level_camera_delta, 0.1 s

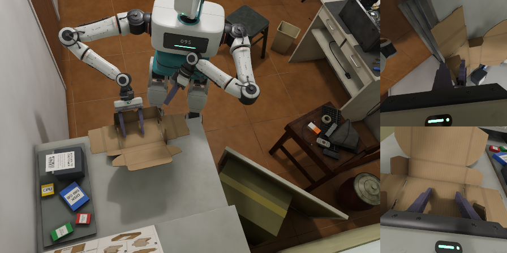R -119 1284 669, 21 64 -74, -96 0 -28, 76. L 32 1230 826, -44 78 -45, 0 -51 -86, 0. Base. Camera 2144, 11 87 49, 99 -12 0

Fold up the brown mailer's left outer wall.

R498511501503501501500 L501530502500500500500 B500500500
